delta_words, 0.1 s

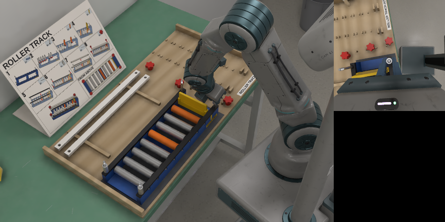R 117 1162 1055, 29 90 32, 75 0 -66, 15. Base. Camera 2088, -3 76 65, 100 4 0

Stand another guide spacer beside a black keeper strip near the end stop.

R down 18 tipaway 0 close 15
